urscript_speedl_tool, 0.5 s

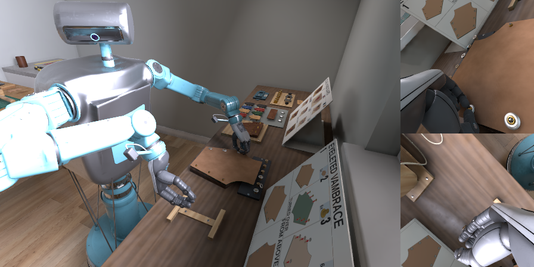R -24 408 391, 85 34 -40, -31 94 14, 12, tips 15 34 124, 21 60 125, 4 61 125. L 186 548 803, 1 100 0, -58 1 81, 0, tips 17 -35 105, 19 -57 106, 6 -43 73. Base. Camera 569, 1 49 87, 100 -1 0

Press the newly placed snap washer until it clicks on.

speedl(in_tool([0.000, 0.000, 0.000, 0.00, 0.00, 0.00]), a=5) # right
rq_move(224) # right
set_thumb([0.000, 0.000, 0.000]) # right
set_index([0.000, 0.000, 0.000]) # right
set_middle([0.000, 0.000, 0.000]) # right
speedl(in_tool([0.001, -0.001, -0.005, 0.00, 0.00, 0.00]), a=5) # left
rq_move(254) # left
set_thumb([-0.001, -0.002, -0.001]) # left
set_index([0.000, 0.000, 0.000]) # left
set_middle([0.000, 0.000, -0.009]) # left
set_base([0.000, 0.000, 0.000])
